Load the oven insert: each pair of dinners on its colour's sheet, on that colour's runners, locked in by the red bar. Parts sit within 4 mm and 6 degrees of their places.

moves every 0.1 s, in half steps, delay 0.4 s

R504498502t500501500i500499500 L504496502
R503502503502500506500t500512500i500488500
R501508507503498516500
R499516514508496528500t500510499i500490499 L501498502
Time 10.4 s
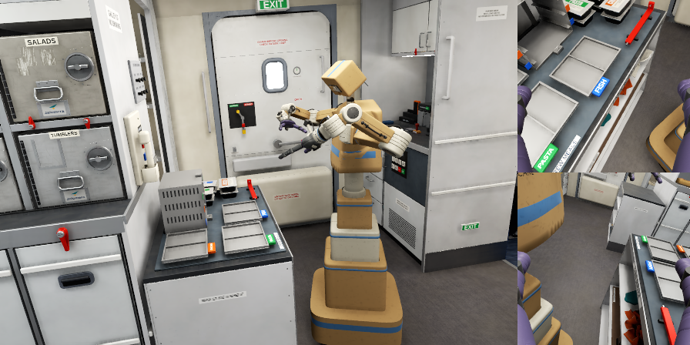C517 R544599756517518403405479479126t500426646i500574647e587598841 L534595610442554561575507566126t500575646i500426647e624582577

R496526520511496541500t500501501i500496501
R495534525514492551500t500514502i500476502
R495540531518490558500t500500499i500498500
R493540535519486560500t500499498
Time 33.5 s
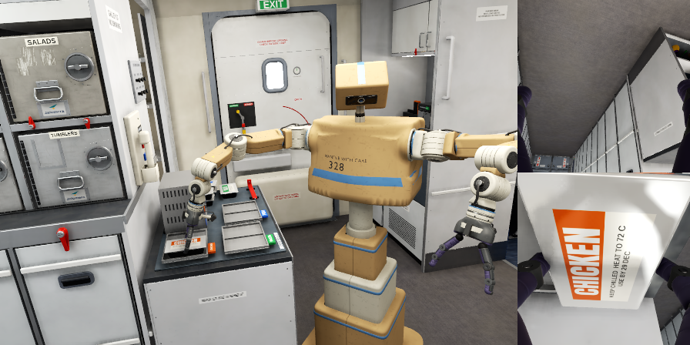C517 R421663563467594496516501401090t500445646i500552647e474582609 L622641453465591480550500413126t500575646i500426647e691572498

R587460518500502503500e495448541
R602486524500500503500e499454533
R607496524e506456519
R605500524500500500500e510464505
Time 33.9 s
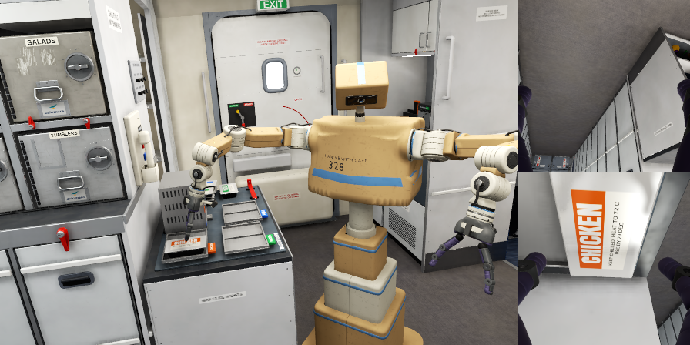C517 R426648564466594495516500401102t500440646i500558647e473574613 L622641453465591480550500413126t500575646i500426647e691572498

R603500522501500502500e513468494
R582500519e515472487
R558500516500502500500e512480487
R532500510
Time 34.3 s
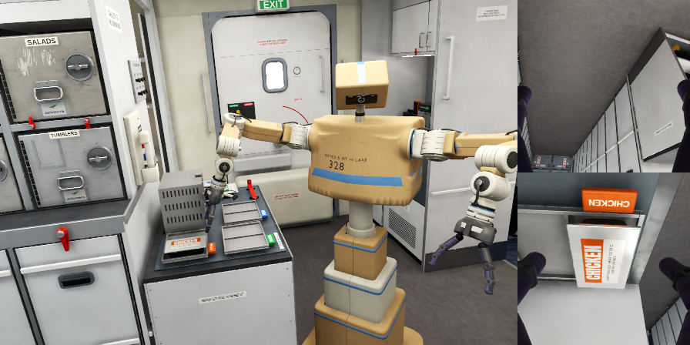C517 R446645567463593494516500401102t500440646i500559647e473563621 L622641454465591480550500413126t500575646i500426647e691572498

hold
hold
hold
hold
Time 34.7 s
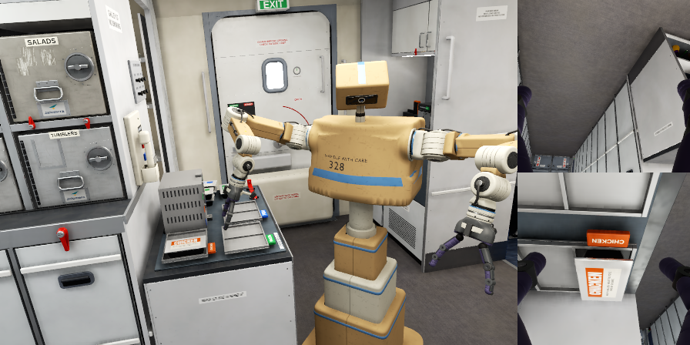C517 R461645570462592494515500401102t500440646i500559647e475557620 L622641453464591480550500413126t500575646i500426647e691572498

hold
R500500503
R498500501
hold
R501498502
hold
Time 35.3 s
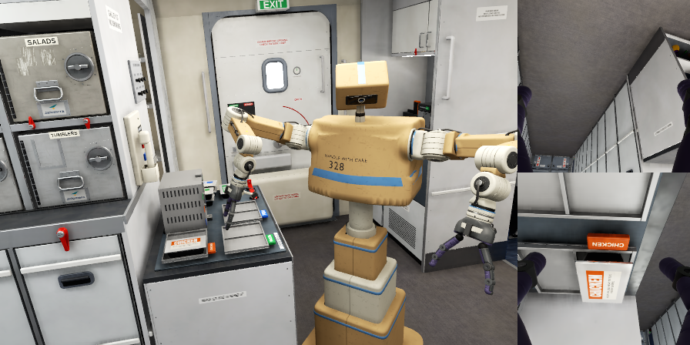C517 R462645571462592495515500401102t500440646i500559647e475557620 L622641453465591480550500413126t500575646i500426647e691572498

B500500499
B498496492
B493488480
B488480465
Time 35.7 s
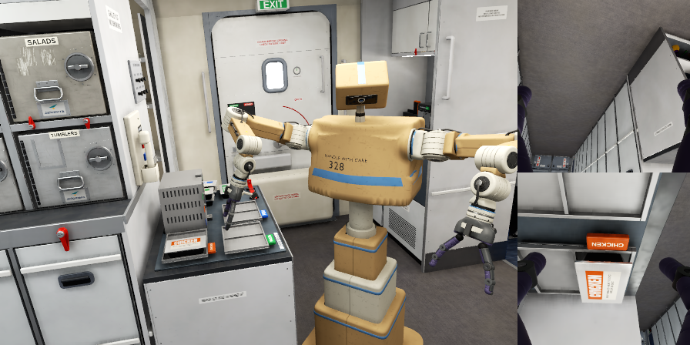C517 R462645570462593495515500401102t500440646i500559647e475557620 L622641453465591480550500413126t500575646i500426647e691572498

B483473451
B479467440
B476462432
B473459425
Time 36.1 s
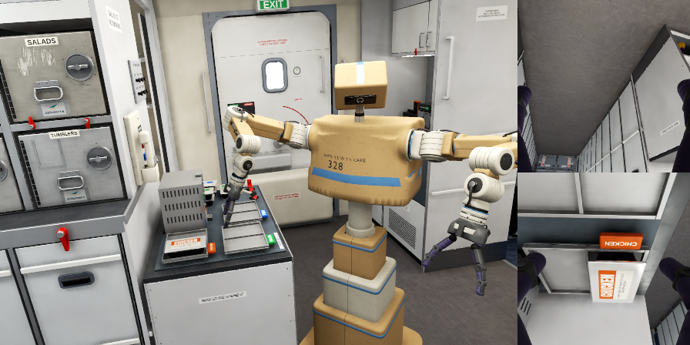C517 R459645578462592496511501401102t500440646i500559647e475557625 L615642455464591481546500411126t500575646i500426647e688572498

B472458424
B473459425
B476462431
B478465437
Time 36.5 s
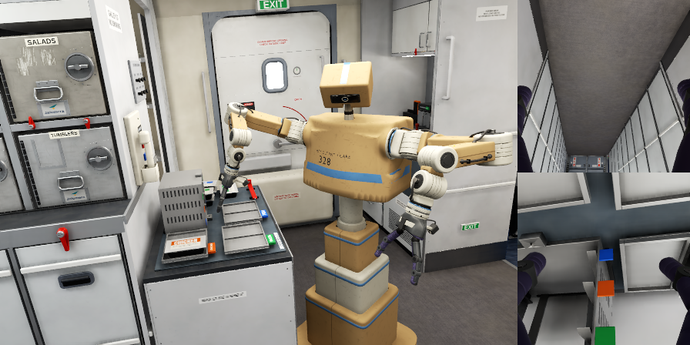C517 R451645620462593503493500400102t500440646i500559647e474557660 L582641472461591488530500405126t500575646i500426647e663572500

B482471449
B486479461
B491486474
hold
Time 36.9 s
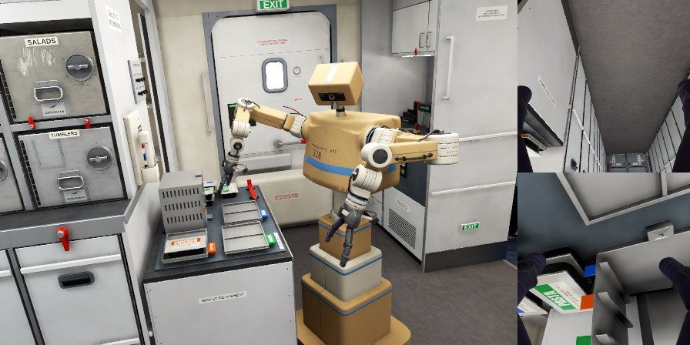C517 R451645671464593510472500404102t500440646i500559647e482557705 L547641498459591496509500400126t500575646i500426647e632572508

hold
hold
hold
hold
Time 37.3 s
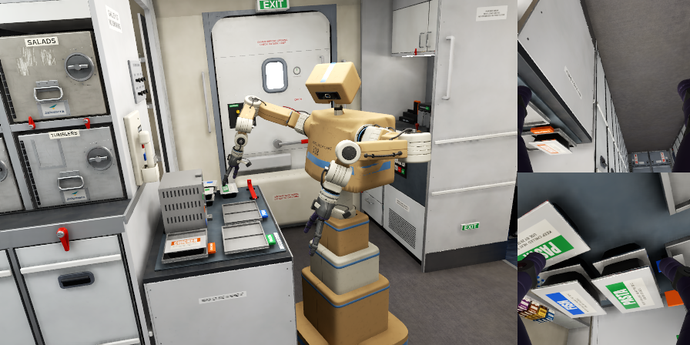C517 R454645694465593514463500407102t500440646i500559647e491557729 L533641513459591500499500400126t500575646i500426647e616572515

hold
hold
hold
R486498520500494500500
